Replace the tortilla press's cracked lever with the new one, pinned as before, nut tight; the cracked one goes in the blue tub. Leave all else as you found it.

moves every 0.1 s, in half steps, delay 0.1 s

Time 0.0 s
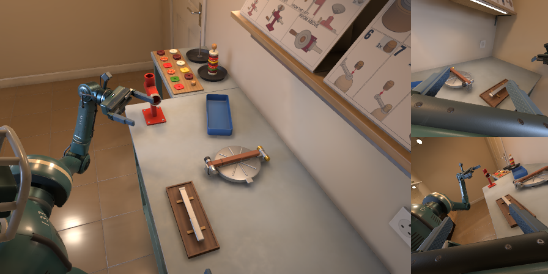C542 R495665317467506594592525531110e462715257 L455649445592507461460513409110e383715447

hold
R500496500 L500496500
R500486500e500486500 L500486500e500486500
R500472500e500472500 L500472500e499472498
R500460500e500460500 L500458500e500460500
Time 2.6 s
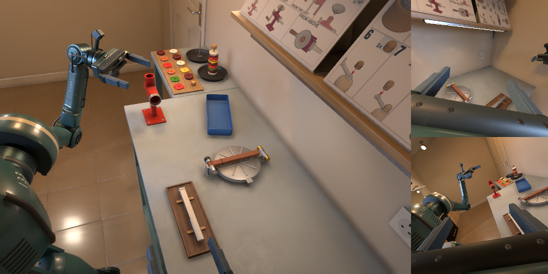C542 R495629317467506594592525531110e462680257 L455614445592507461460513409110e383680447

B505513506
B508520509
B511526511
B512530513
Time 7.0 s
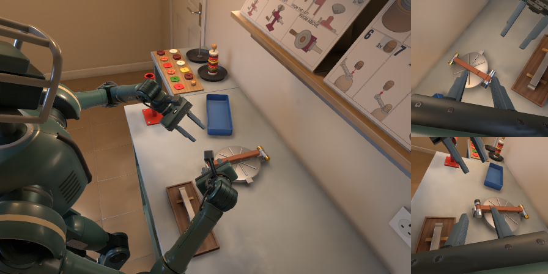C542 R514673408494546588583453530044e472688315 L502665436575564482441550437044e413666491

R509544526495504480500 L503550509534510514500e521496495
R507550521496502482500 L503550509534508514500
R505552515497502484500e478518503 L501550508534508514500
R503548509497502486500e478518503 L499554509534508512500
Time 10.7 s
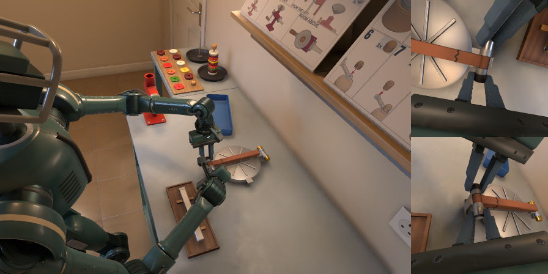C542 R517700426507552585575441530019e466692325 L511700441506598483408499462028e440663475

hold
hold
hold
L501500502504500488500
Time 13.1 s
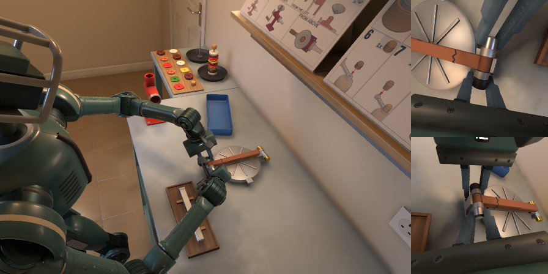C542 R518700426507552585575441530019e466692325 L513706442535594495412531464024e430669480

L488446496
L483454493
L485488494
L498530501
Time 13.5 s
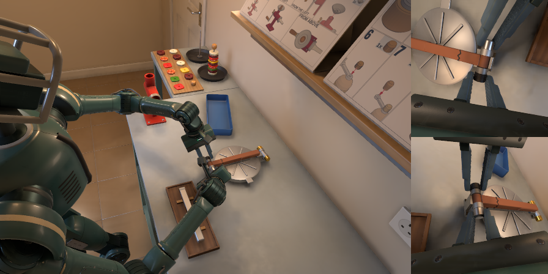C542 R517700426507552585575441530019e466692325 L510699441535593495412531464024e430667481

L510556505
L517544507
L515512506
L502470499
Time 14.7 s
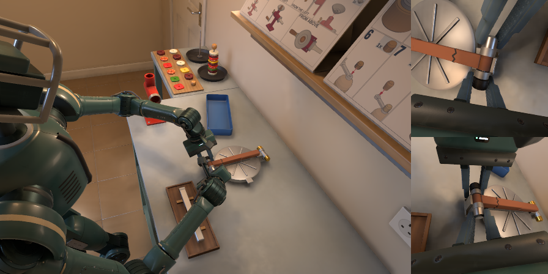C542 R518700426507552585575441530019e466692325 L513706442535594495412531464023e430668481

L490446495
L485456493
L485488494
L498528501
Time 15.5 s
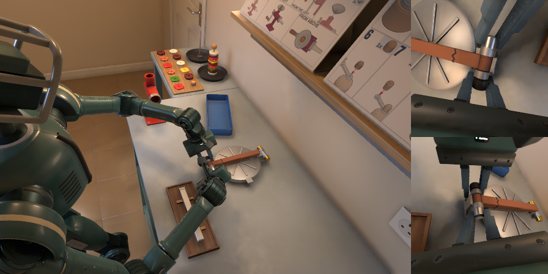C542 R518700426507552585575441530019e466692325 L513706442535594495412531464024e429668481

L490446495
L483454493
L485490494
L498532501e492518494
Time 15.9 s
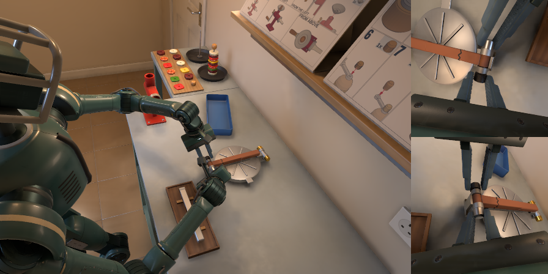C542 R517700425507552585575441530019e466692325 L511698441535594495412531464024e430666482

L512554504
L516540505
L514510504
L502470499
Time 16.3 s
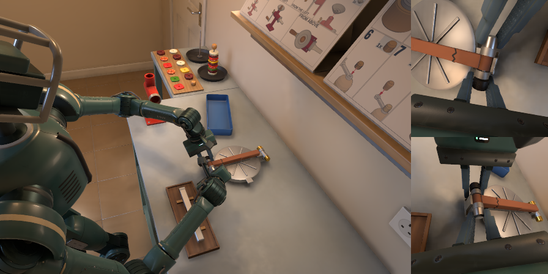C542 R518700426507552585575441530019e466692325 L513706442535594495412531464024e429669480

L488446496
L484458495
L485492494
L498532501
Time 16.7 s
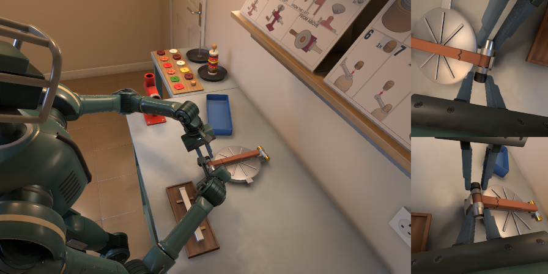C542 R517700426507552585575441530019e466692325 L511698441535594495412531464024e430666481

L512554504
L517542507
L514510504
L502468499
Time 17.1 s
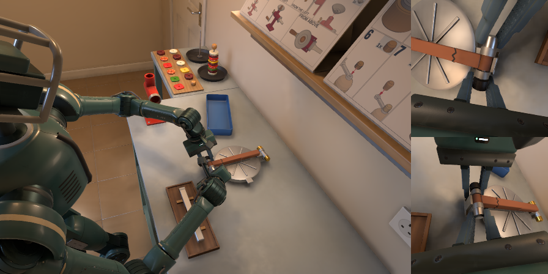C542 R518700426506552585575441530019e466692325 L513706442535594495412531464023e429669480

L490446495
L484458495
L485492494
L498532501
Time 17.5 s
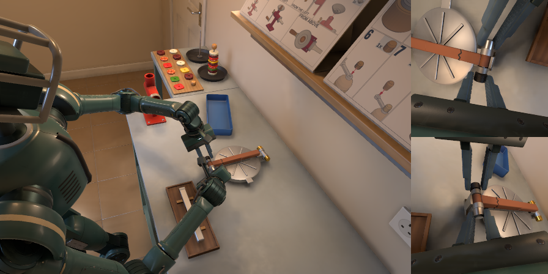C542 R517700426507552585575441530019e466692325 L511698441535594495412531464024e430666481

L512554504
L517542507
L514510504
L500470500
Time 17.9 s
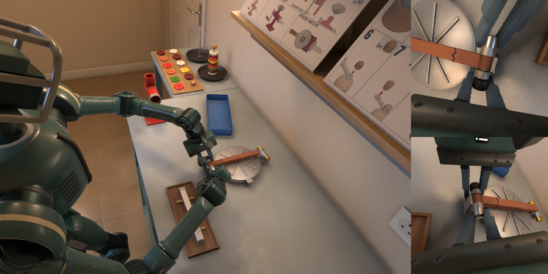C542 R518700426507552585575441530019e466692325 L513706442535594495412531464024e430668480

L488448496
L486462496
L494494500
hold
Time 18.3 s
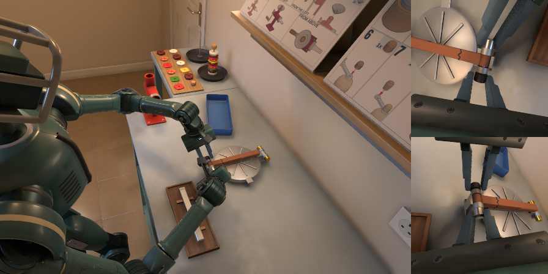C542 R517700425507552585575441530019e466692325 L511699441535594495412531464024e430666482

hold
L498500501
L498500501500500500476
hold
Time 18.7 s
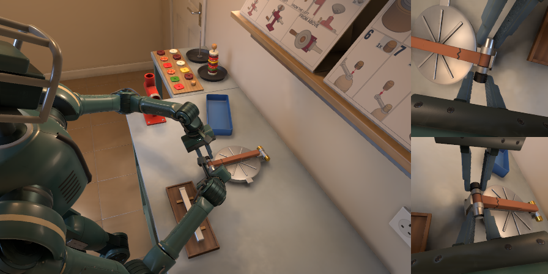C542 R517700426507552585575441530019e466692325 L511700442535594495412531464024e430666482

hold
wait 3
L499500503
L498500505
L498500507
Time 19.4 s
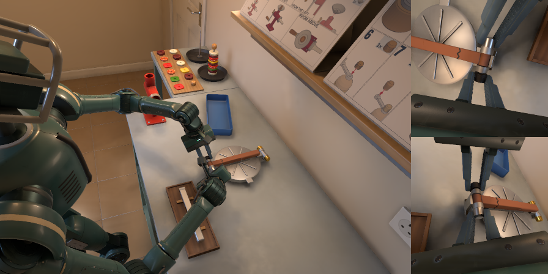C542 R518700426507552585575441530019e466692325 L511700442535594495412531464021e429666482

L498500507
hold
hold
hold
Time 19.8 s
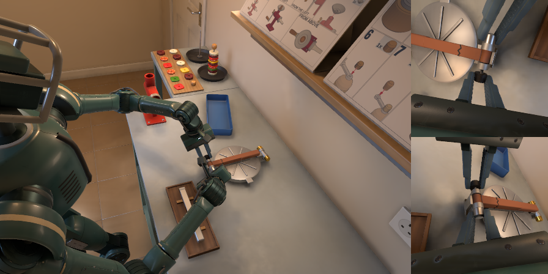C542 R517700426507552585575441530019e466692325 L510700443535594495412531464021e429666483

R504500488 L498500505
R510500473 L496500512
R515500459e499504477 L494500515
R519500451e499504473 L494500513
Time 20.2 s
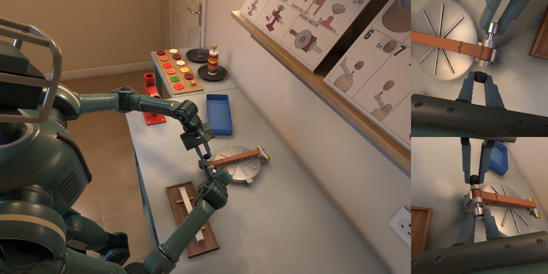C542 R519700422507552585575441530019e466692323 L510700445535594495412531464021e428666483

R520500449e502502470 L496500508
R521500450
R512500468
R504500488
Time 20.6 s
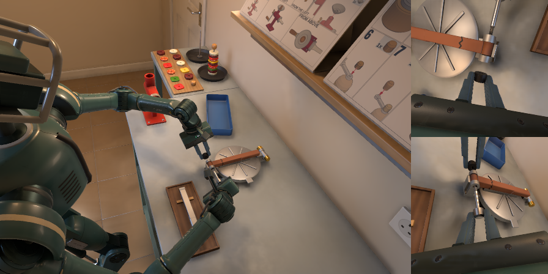C542 R523700411507552585575441530019e467692316 L509700446535594495412531464021e427666484

hold
hold
R499480492 L495510510496500512500
R499456479 L491520518490500527500
R499438460 L491528518488500532500
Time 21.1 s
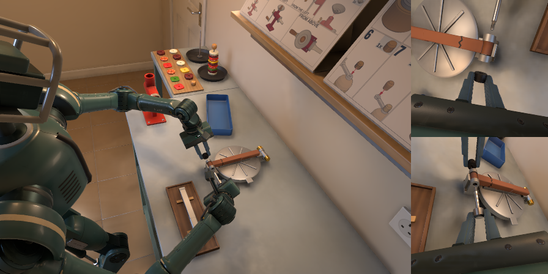C542 R523698410507552585575441530019e467692316 L509701447532595494411528464021e427665484

R499436443501500502500 L492532513488500532500
R498448420e502496451 L492532509490500527500
R498464401e491500437 L495530504493500517500
R497476393e484500429 L496524501497500510500
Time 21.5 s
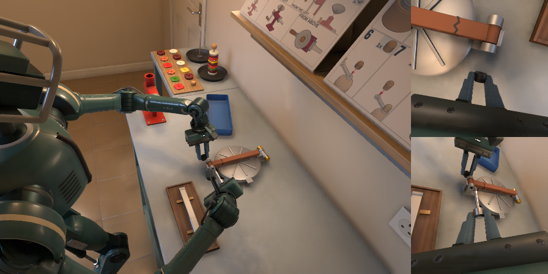C542 R523686398507552585575441530019e469690307 L507707450510598485408504462021e431665481

R497478393e483496427 L498518501
R498484408e484496440
R497488429 L501506502
R499494460
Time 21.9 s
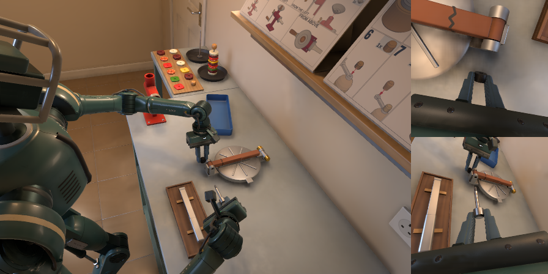C542 R522680375507552585575441530019e465689291 L507710450506598484407500462021e432666480

hold
hold
hold
hold
hold
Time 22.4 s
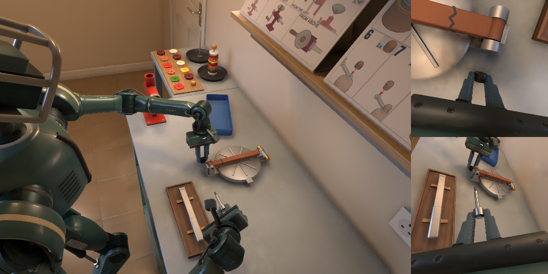C542 R522680372506552585575441530019e465689290 L507710450506598483407500462021e432666480

L501504502500498500513
L501502502
L500498500
L500492500
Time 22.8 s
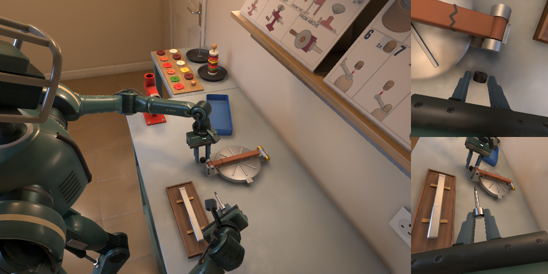C542 R522680372506552585575441530019e465689290 L507711450506598483408499462034e432666480

L499472503
L501446504502500499512
L504424501500498500500e515478501
L509418495499494498500
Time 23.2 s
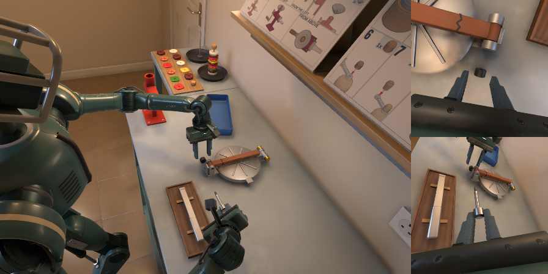C542 R522680372506552585575441530019e465689290 L507703451507599484408500461046e433664481

L512440492497484497500
L512466492494472496500
L514484491492464494500
L518488492494464494500
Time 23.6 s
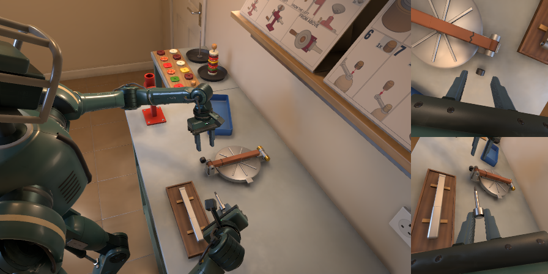C542 R522680372506552585575441530019e465689290 L510691449513597482417501445046e435661481

L519490489494464494500
L519488487494464494500
L519488487494464494500
L521488488494464494500
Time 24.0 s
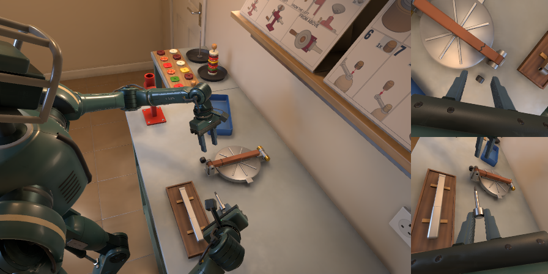C542 R522680372506552585575441530019e465689290 L513689447521596482432502427046e435662480

L521490488492464494500
L519490489493464492500
L519490489495464491500
L519488489497464491500
